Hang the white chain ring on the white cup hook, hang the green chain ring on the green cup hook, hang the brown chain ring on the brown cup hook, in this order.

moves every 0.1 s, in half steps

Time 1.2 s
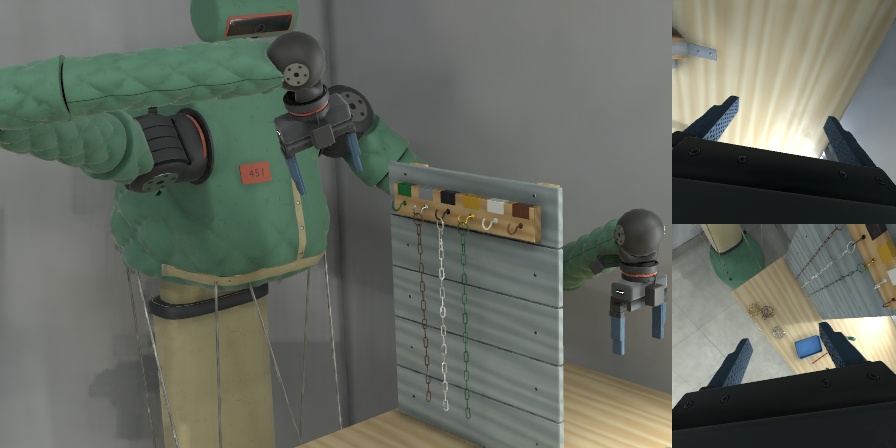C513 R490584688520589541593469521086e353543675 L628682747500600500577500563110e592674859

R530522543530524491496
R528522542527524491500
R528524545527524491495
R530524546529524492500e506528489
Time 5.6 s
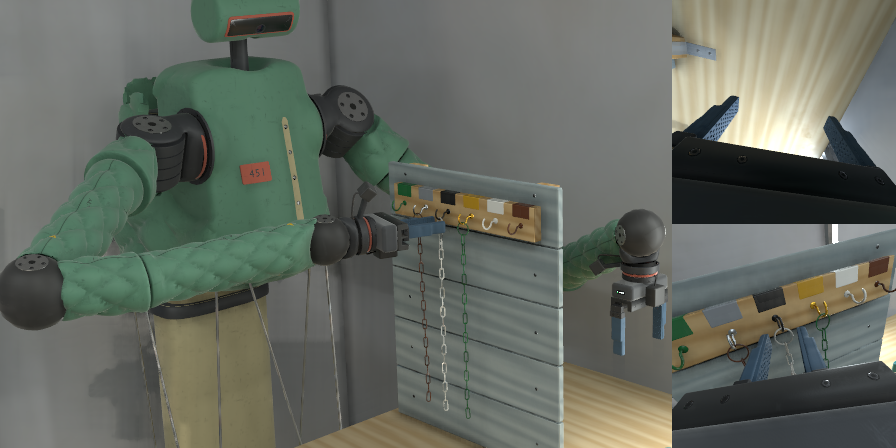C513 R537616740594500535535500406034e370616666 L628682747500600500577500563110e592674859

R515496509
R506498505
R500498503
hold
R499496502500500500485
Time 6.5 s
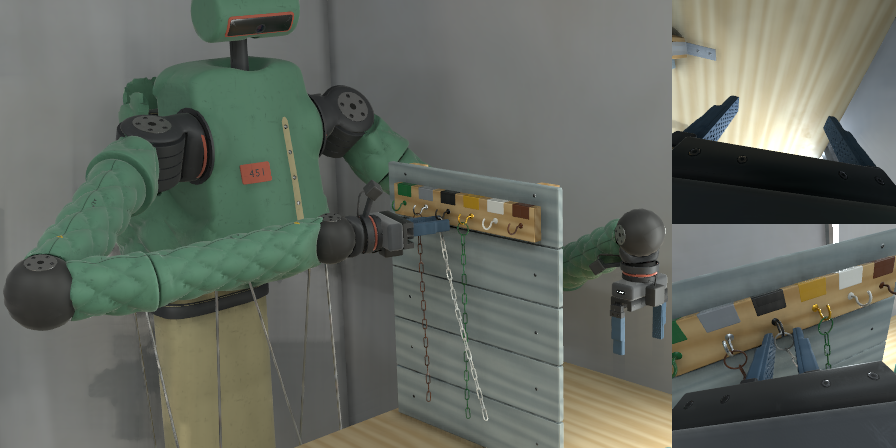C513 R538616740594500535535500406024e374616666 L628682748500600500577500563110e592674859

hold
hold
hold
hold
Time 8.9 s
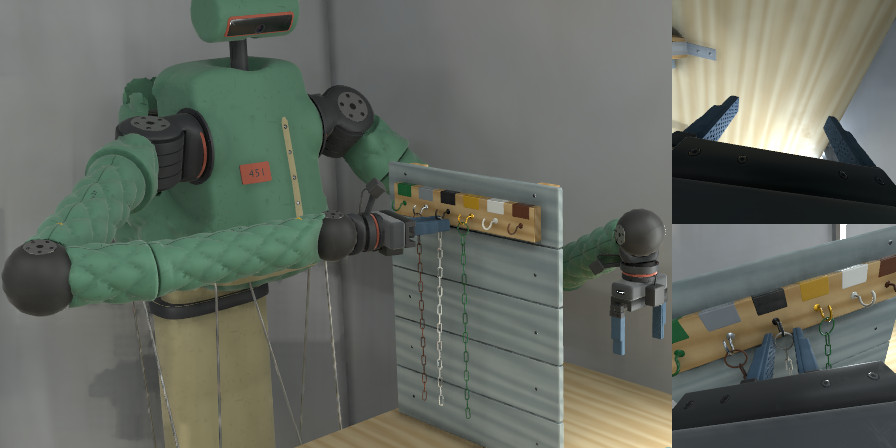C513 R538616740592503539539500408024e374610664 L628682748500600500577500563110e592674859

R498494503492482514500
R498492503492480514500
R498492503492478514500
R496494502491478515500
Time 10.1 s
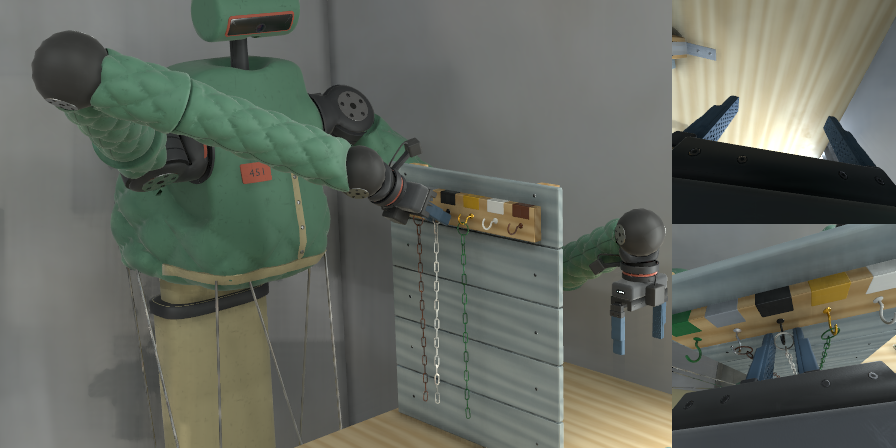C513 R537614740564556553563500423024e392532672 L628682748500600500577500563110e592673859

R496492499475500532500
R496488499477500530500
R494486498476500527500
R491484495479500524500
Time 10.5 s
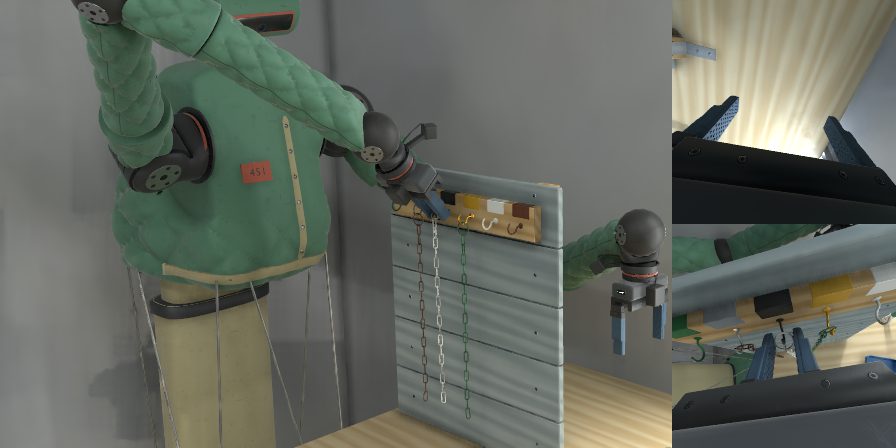C513 R536612739550576541563500423024e404502690 L629682748500600500577500563110e592673859

R490480490484500518500 L497496500
R493478477491500511500
R496480459496500505500
R508484448499500502500
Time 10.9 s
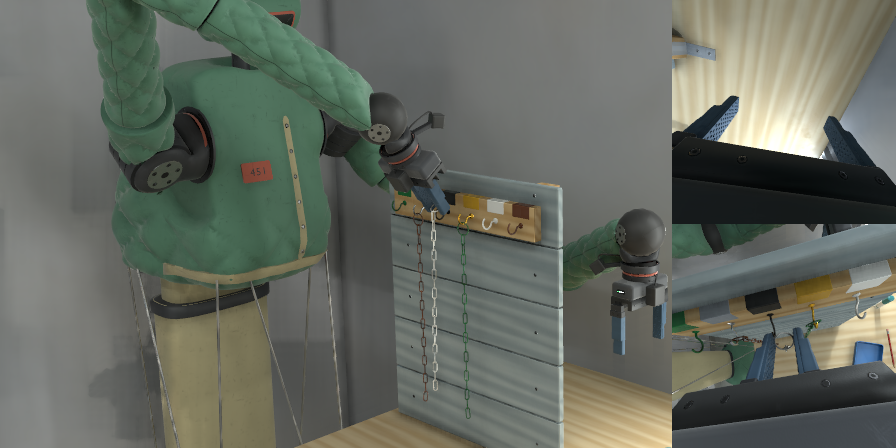C513 R536608733545582536563500423024e406493698 L628682748500600500577500563110e592673859

R525488441
R541494444
R549500444e536554460
R550502452e536560457
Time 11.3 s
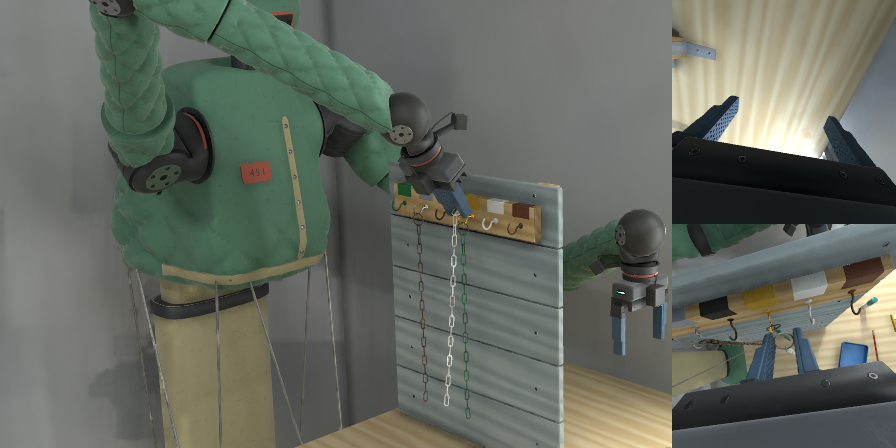C513 R545608720544582536563500423024e409499693 L629682748500600500577500563110e592674859

R544504466
R535506481
R525506494
R516504499
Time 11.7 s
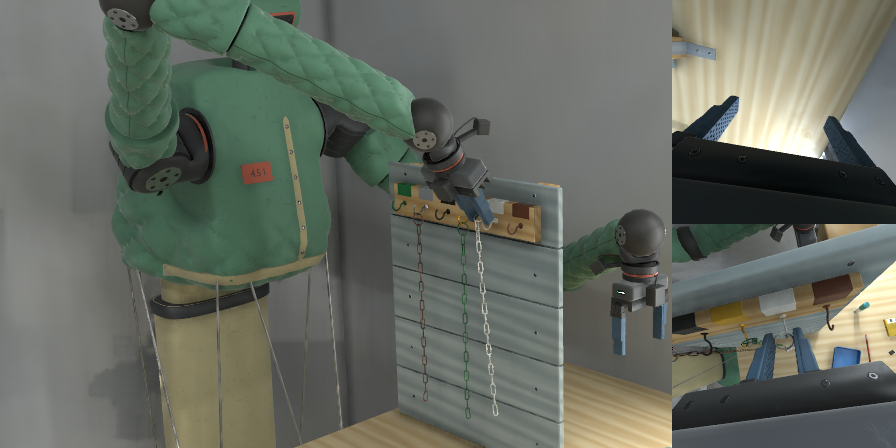C513 R553610716544582536563500423024e415504689 L629682748500600500577500563110e592674859

R506500499
hold
hold
hold
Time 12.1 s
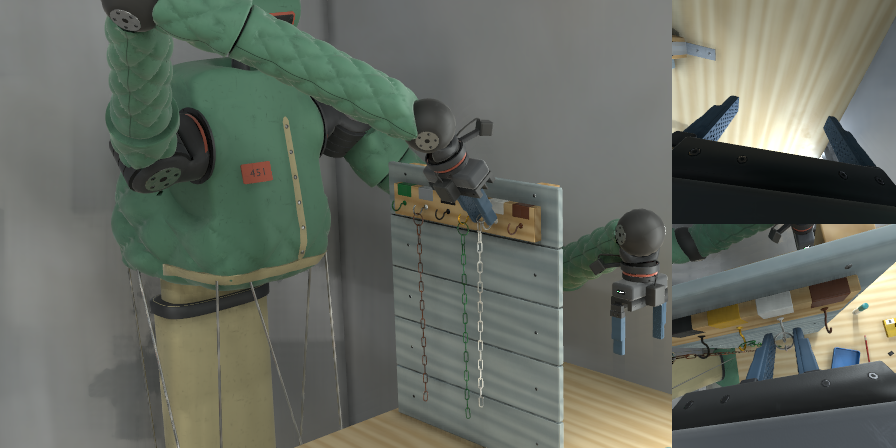C513 R554610716545582536563500423024e416505689 L628682748500600500577500563110e592674859

hold
R494496501
R493496499
hold
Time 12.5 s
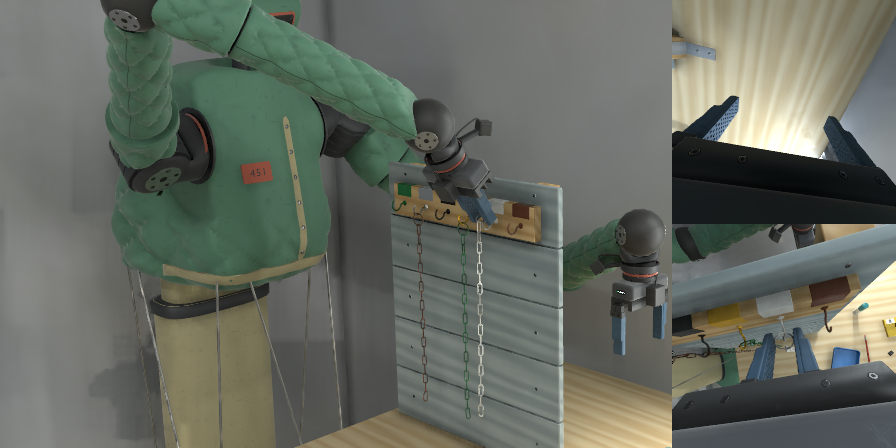C513 R554610716544582536563500423024e416505689 L629682748500600500577500563110e592674859

hold
hold
hold
hold
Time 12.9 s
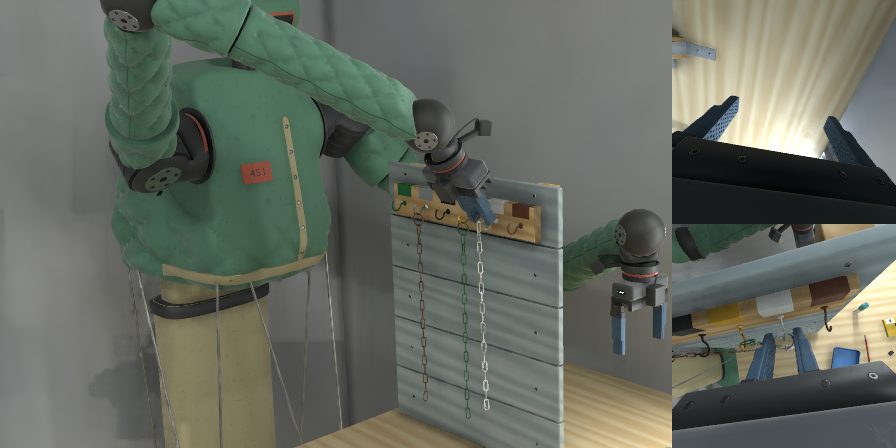C513 R553610716544582536563500423024e416505689 L629682748500600500577500563110e592674859

hold
hold
hold
hold
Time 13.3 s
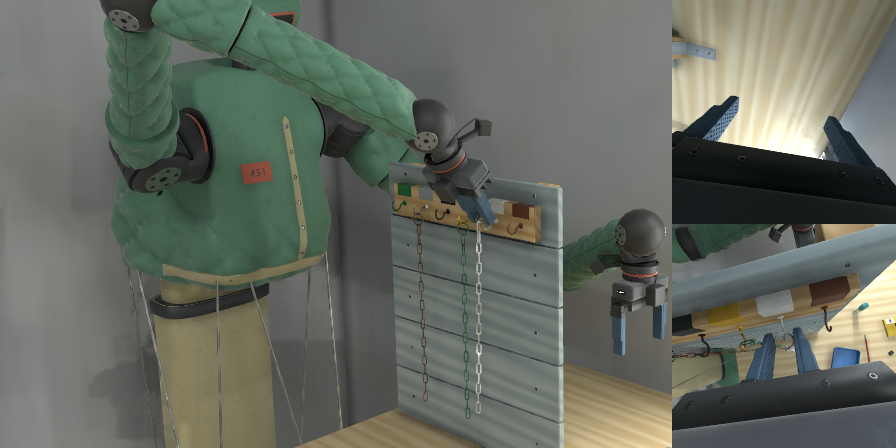C513 R553610716544582536563500423024e416505689 L629682748500600500577500563110e592674859

hold
hold
hold
hold
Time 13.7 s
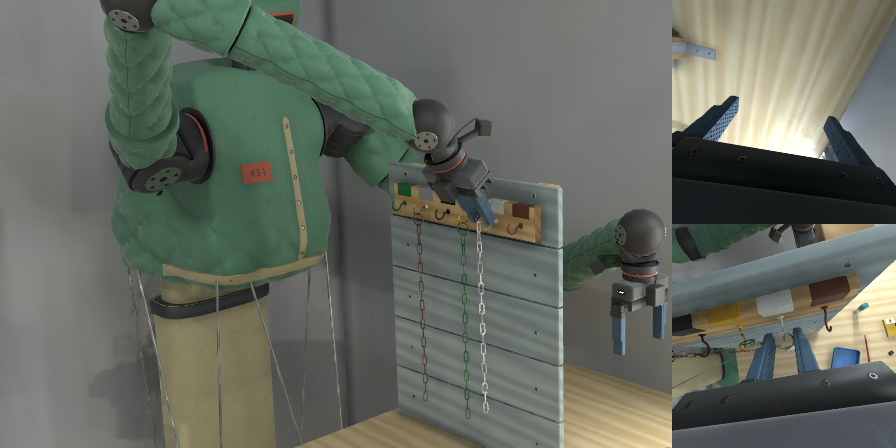C513 R553610716544582536563500423024e416505689 L629682748500600500577500563110e592674859

hold
hold
hold
hold
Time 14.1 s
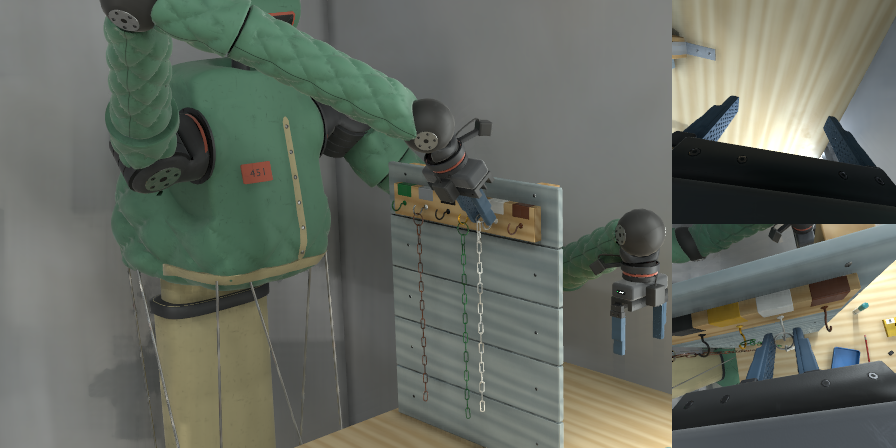C513 R553610716544582536563500423024e416505689 L629682748500600500577500563110e592674859

hold
hold
hold
R499502502502500497500
R500508503505500494500
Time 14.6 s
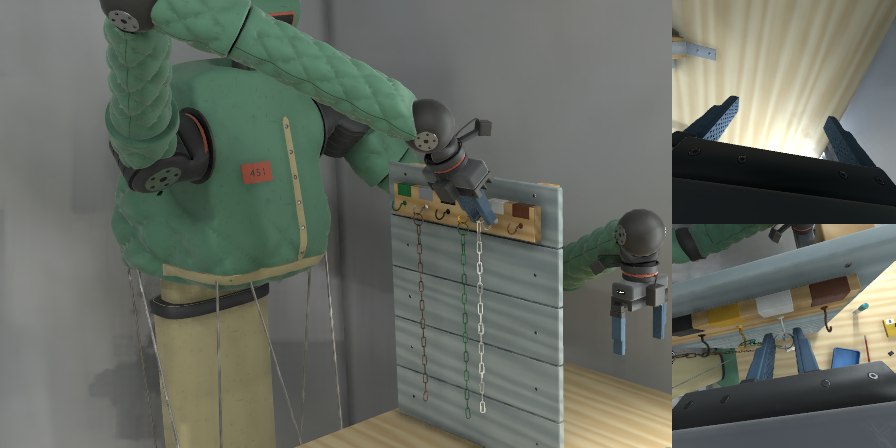C513 R554610716545581537563500423024e416506688 L629682748500600500577500563110e592674859

R500512503511500486500
R502512504517500478500
R500510503522500474500
R500506503525500471500
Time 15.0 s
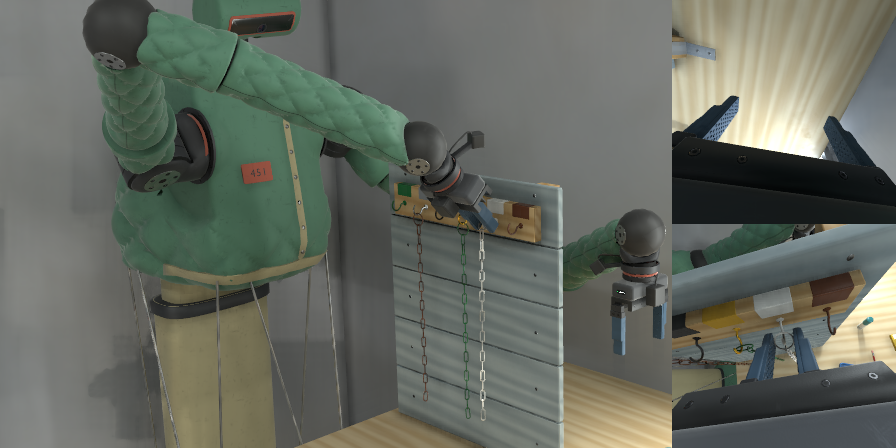C513 R555613717555570545563500423024e409521677 L629682748500600500577500563110e592674859

R500504503526500467500
R499502504526500467500
R499502504525500468500e467654451
R501500506525500468500e471648462
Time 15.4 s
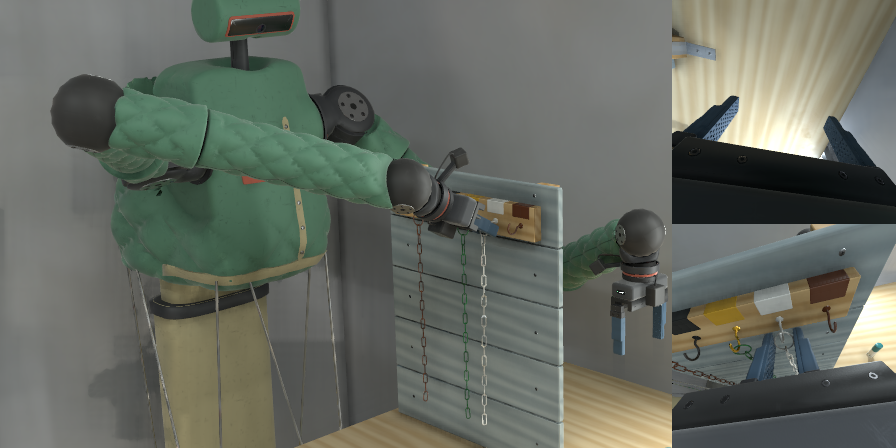C513 R555615717568547556563500423024e398550665 L628682748500600500577500563110e592674860

R501500506525500468500e479648471
R500500503526500470500e480644480
R500500503527500468500e487642487
R500502503526500467500e494642495 Le500498487
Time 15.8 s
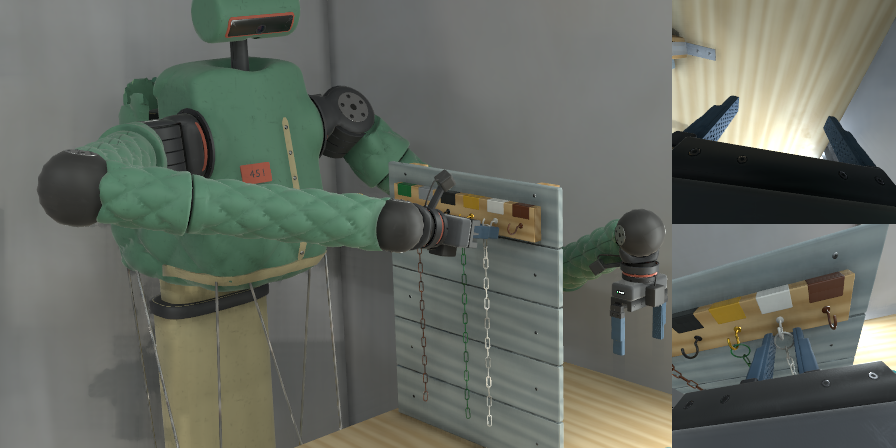C513 R556615718576519562563500423024e392578661 L628682748500600500577500563110e592674859

R500500503521500473500
R499500504516500479500
R499498504510500487500
hold
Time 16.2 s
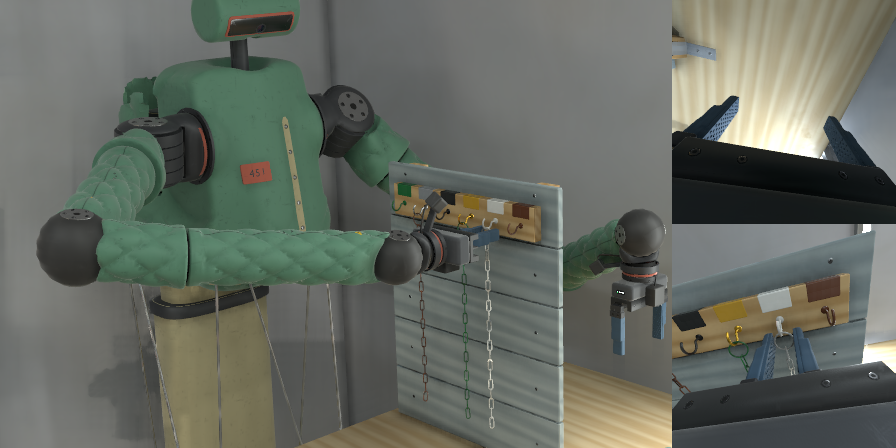C513 R556616718577500563563500423024e390598661 L628682748500600500577500563110e592674859

hold
hold
hold
hold
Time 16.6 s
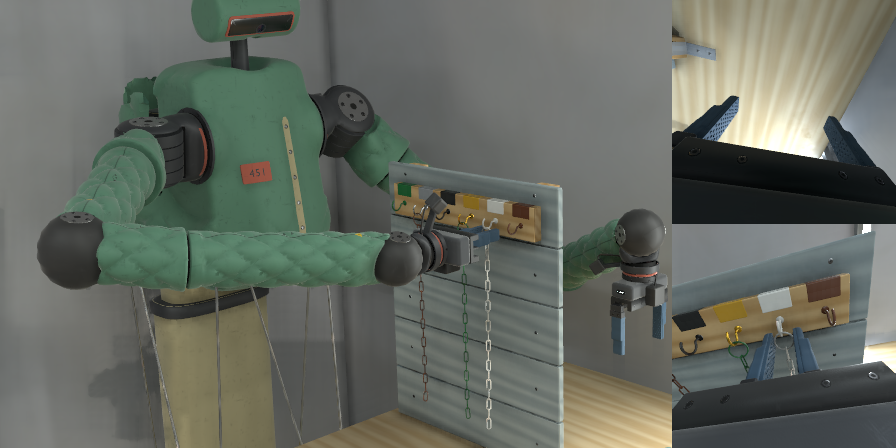C513 R556616718577500563563500423024e390599661 L628682748500600500577500563110e592674859

R500496503
hold
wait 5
R498498503500500500514
hold
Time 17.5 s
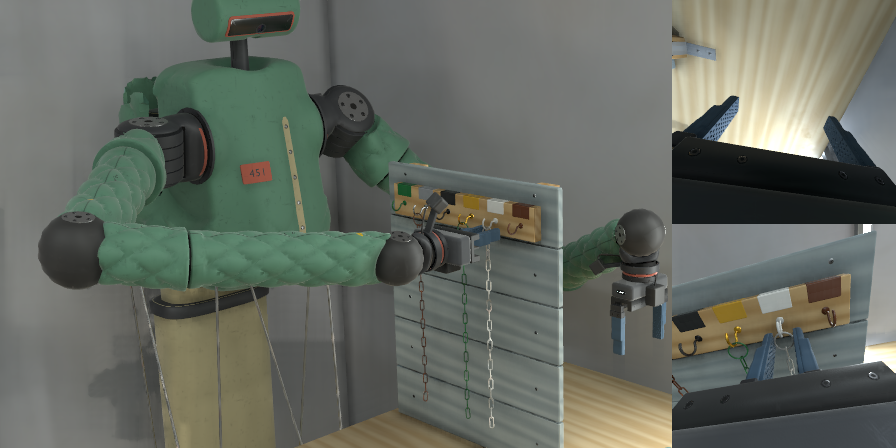C513 R556616718577500563563500423024e390599661 L628682748500600500577500563110e592674859

hold
hold
hold
hold
hold
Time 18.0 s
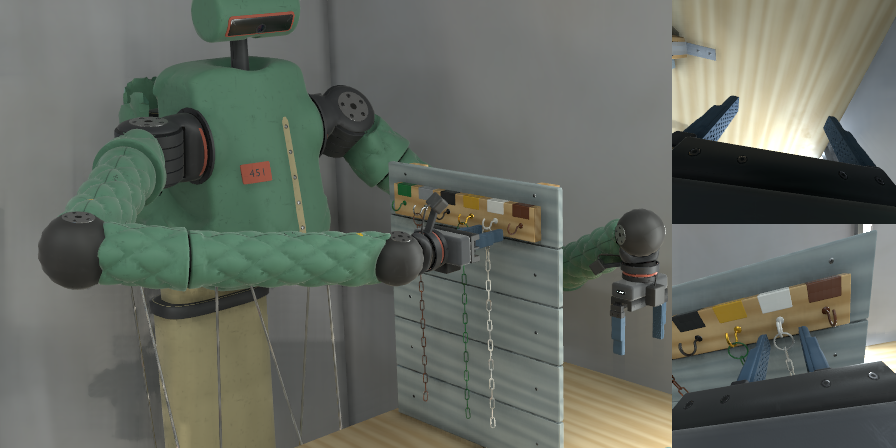C513 R556616718577500563563500423038e390599661 L628682748500600500577500563110e592674859

hold
R494496498
R486498492
R474498488500498500500
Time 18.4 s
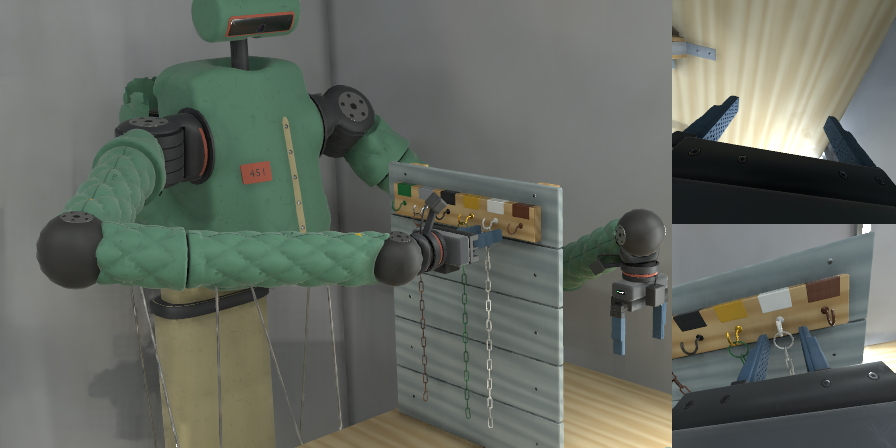C513 R555616717577500563563500423038e389599661 L628682748500600500577500563110e592674859

R461498485
R454498497500494500500
R450500522500486500500
R456498540500482500500
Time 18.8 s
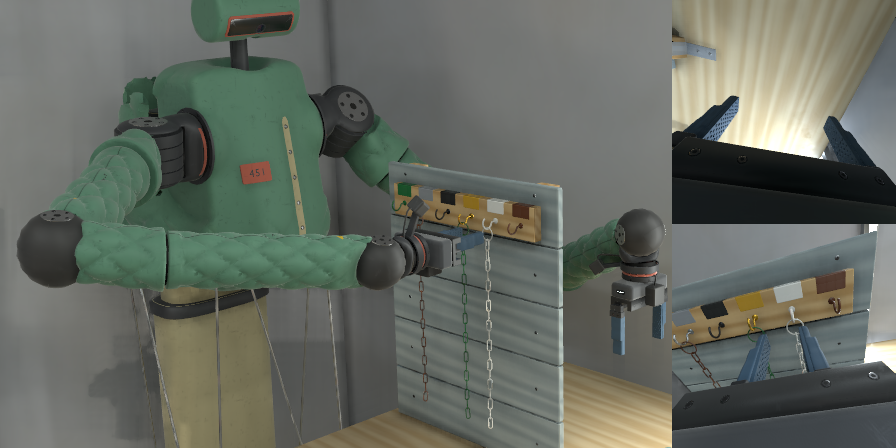C513 R546616717574500568568500426038e382598662 L628682748500600500577500563110e592674860

R466498540500484500500
R477498530500488500500
R489498514
R496496505
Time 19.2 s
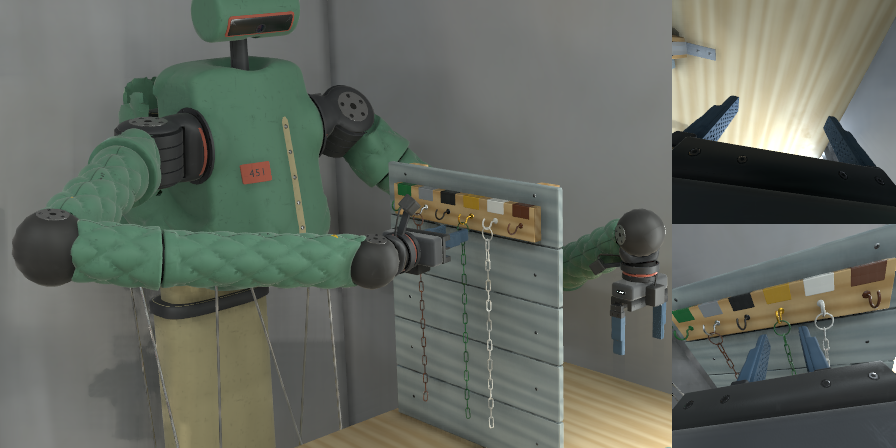C513 R541616723568500573573500432038e380597662 L628682748500600500577500563110e592674859

R498496503498498499500
hold
R499498502500500500500
hold
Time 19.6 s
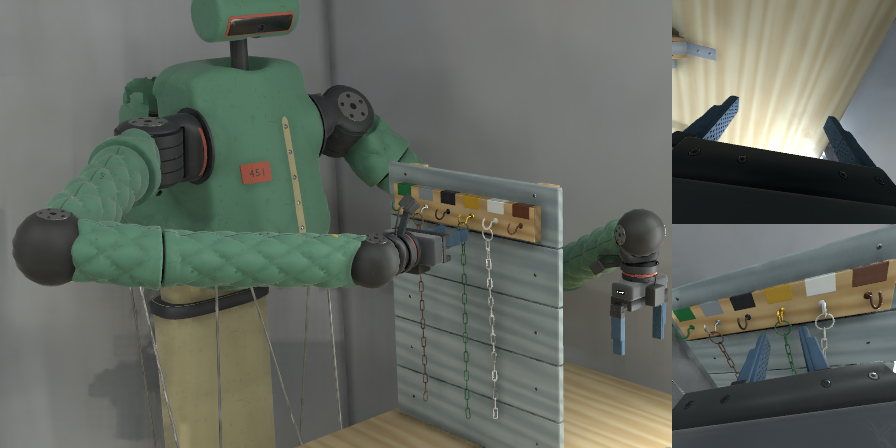C513 R541616723567500574574500433038e381597662 L628682748500600500577500563110e592674859

hold
hold
hold
hold
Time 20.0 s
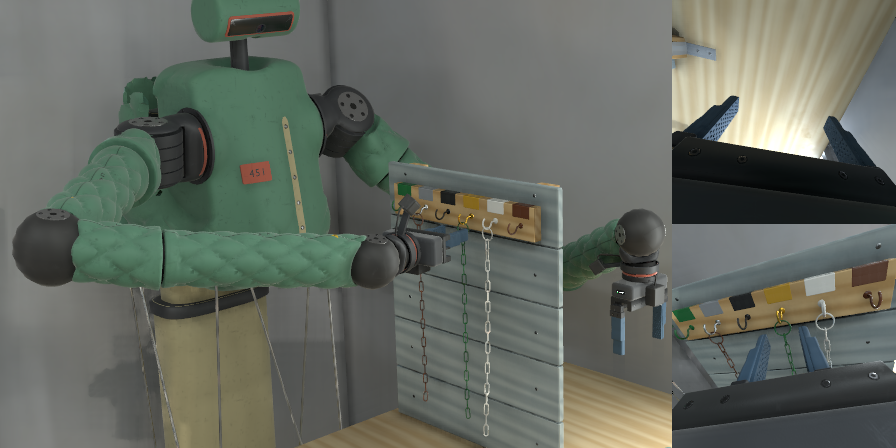C513 R541616723568500574574500432038e380597662 L628682748500600500577500563110e592674859

hold
hold
hold
hold
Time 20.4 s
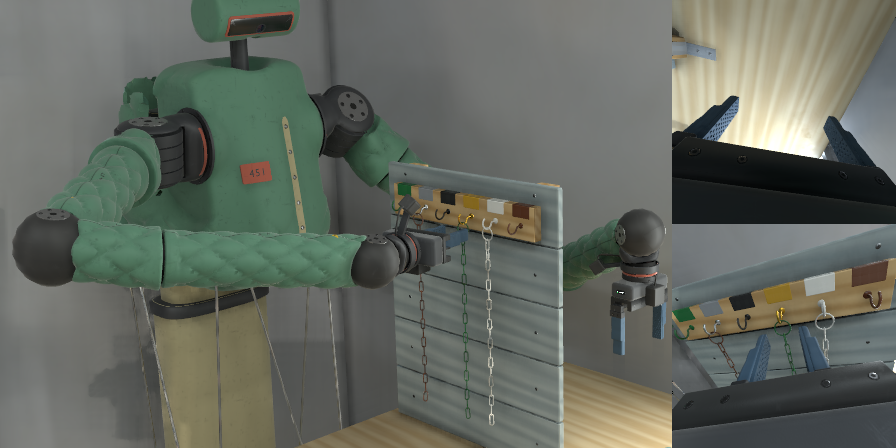C513 R541616723568500574574500432038e380597662 L628682748500600500577500563110e592674859

hold
hold
hold
hold
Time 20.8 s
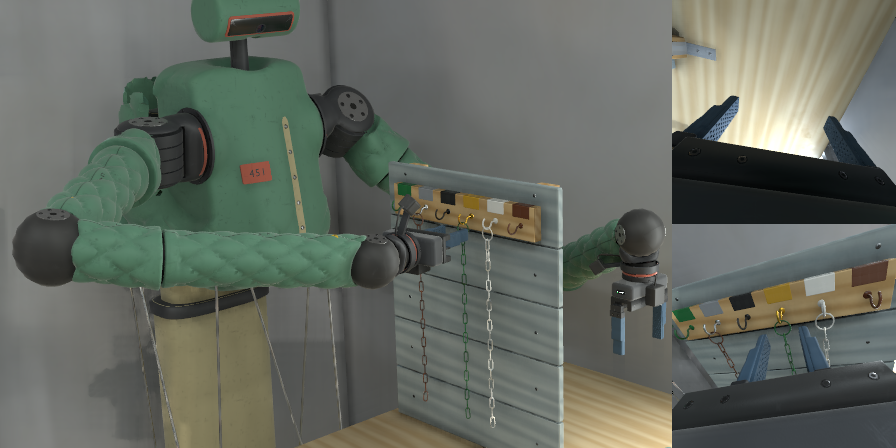C513 R541616723568500574574500432038e380597662 L628682748500600500577500563110e592674859

hold
hold
hold
hold
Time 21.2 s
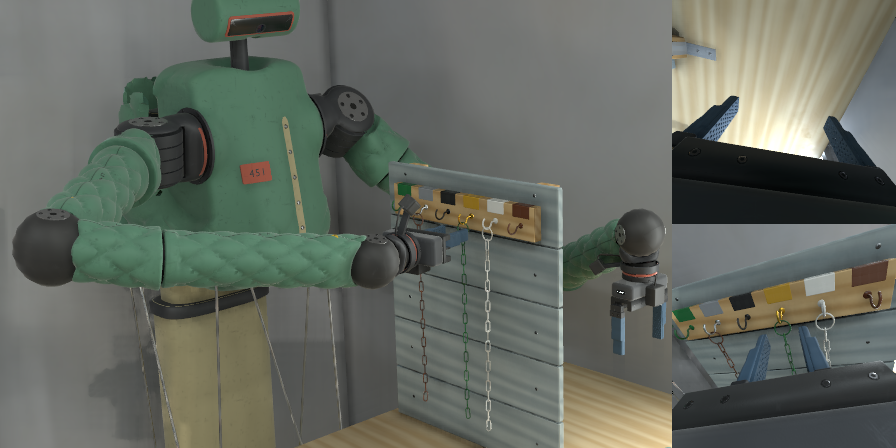C513 R541616723568500574574500432038e380597662 L628682748500600500577500563110e592674859

hold
R504496508
R509496515500498500497
R516496522
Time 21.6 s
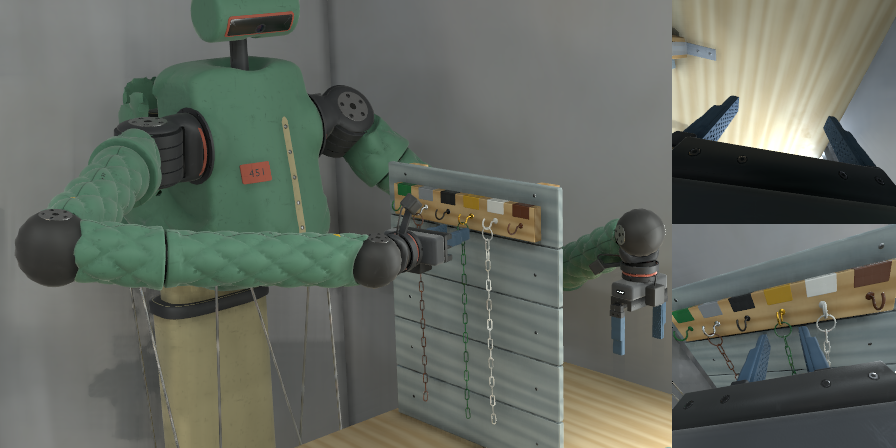C513 R542616724567500574574500433038e382597662 L628682748500600500577500563110e592674859

R519498525
R517498524e535500497
R514496518e530500498
R507496513
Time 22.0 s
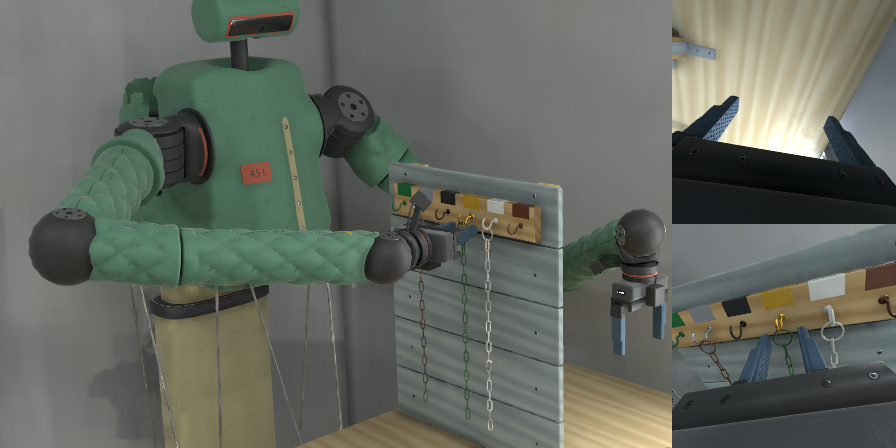C513 R546616729567500574574500433035e387597661 L628682748500600500577500563110e592674859

R501498508
hold
hold
R499498502500500500484
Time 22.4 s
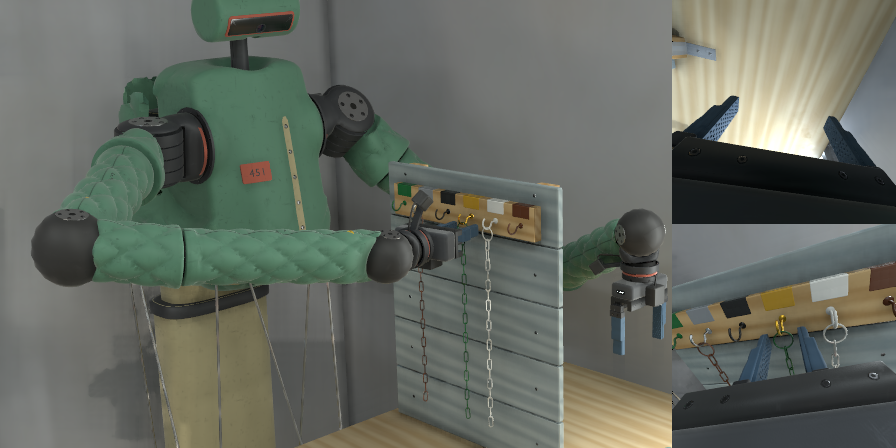C513 R547616730567500574574500433035e388598661 L628682748500600500577500563110e592674859

hold
hold
hold
hold
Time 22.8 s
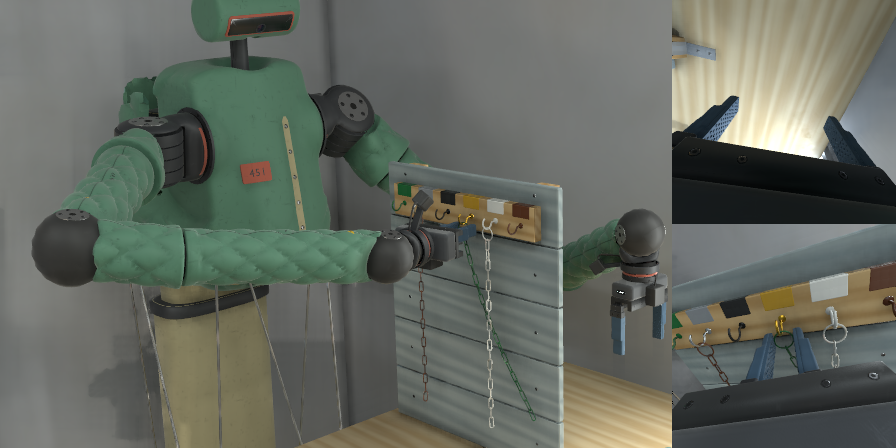C513 R547616730567500574574500433024e388598661 L628682748500600500577500563110e592674859

hold
hold
hold
hold
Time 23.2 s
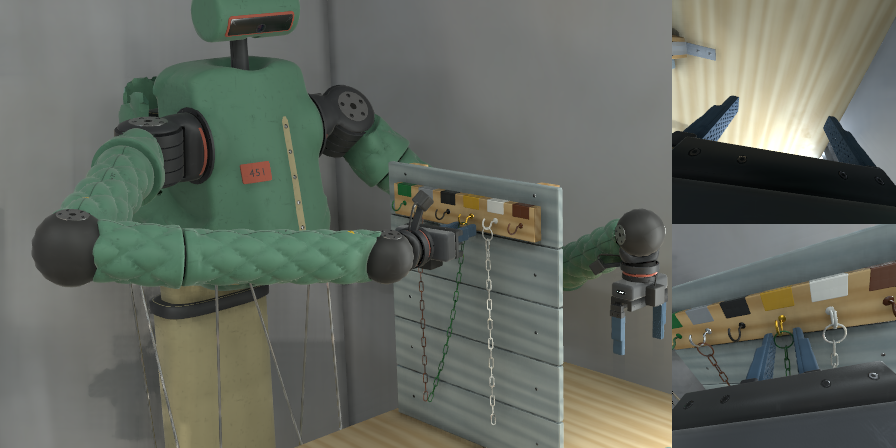C513 R547616730567500574574500433024e388598661 L628682748500600500577500563110e592674859

hold
hold
hold
hold
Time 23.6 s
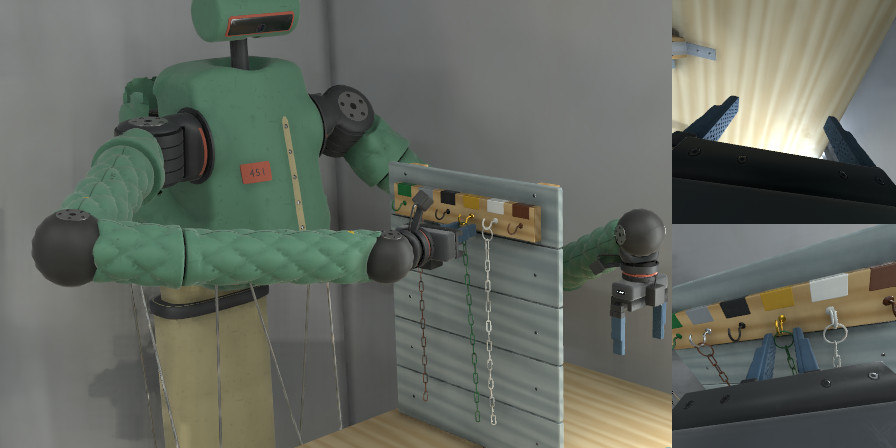C513 R547616730567500574574500433024e388598661 L628682748500600500577500563110e592674859

hold
hold
hold
hold
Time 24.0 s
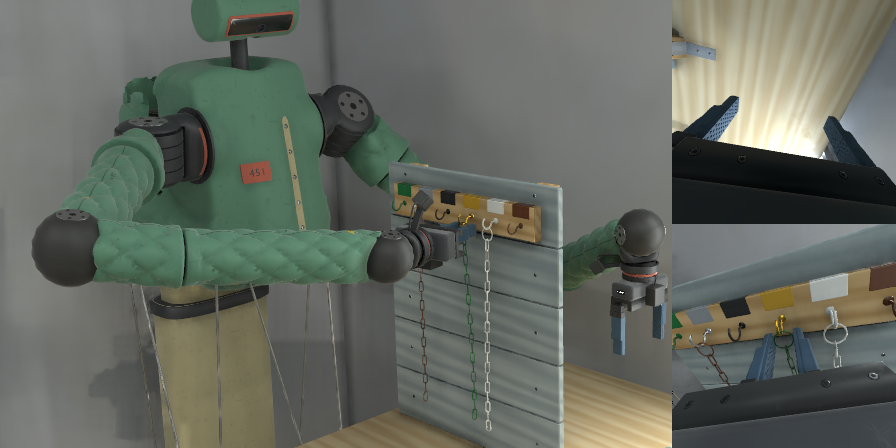C513 R547616730567500574574500433024e388598661 L628682748500600500577500563110e592674859

hold
hold
hold
hold
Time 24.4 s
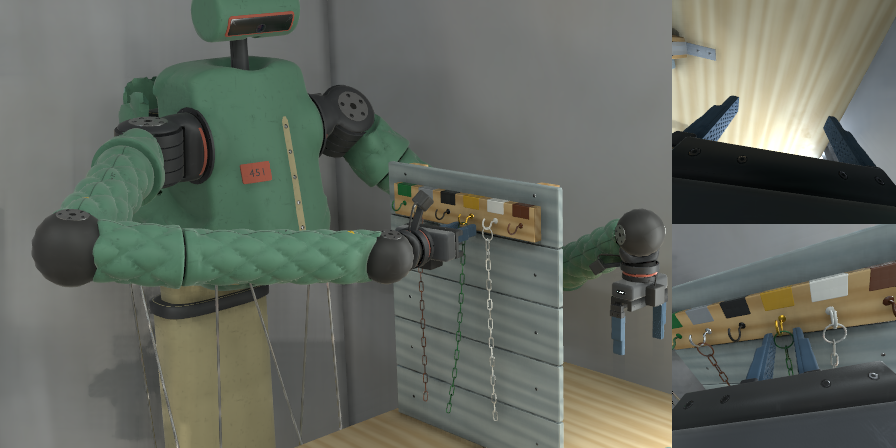C513 R547616730567500574574500433024e388598661 L628682748500600500577500563110e592674859

hold
hold
hold
R499496502494504505500
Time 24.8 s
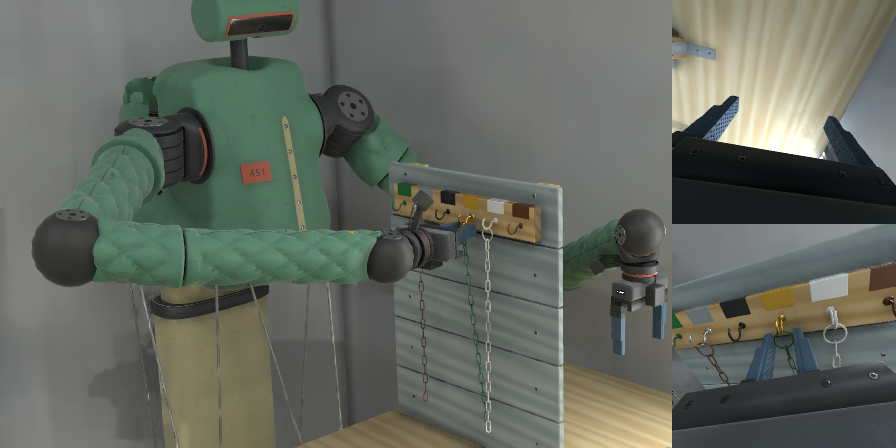C513 R547616730567500574574500433024e388598661 L628682748500600500577500563110e592674859

R497496500490508510500
R497494500485512516500
R496492502481516521500
R497490500476516524500
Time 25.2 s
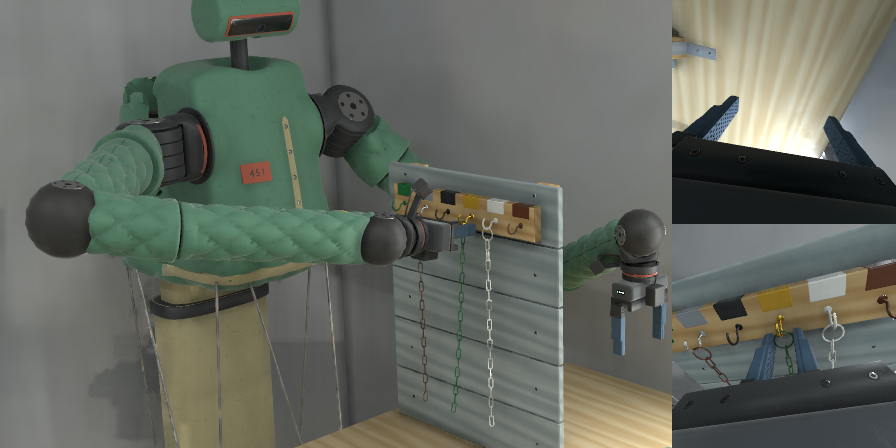C513 R547616729572514568568501427024e387583661 L628682748500600500577500563110e592674859

R497492500476512524500e524372508
R497492500475506526500e533370516
R496494499475502529500e543366523
R494494498477502530500e547368531
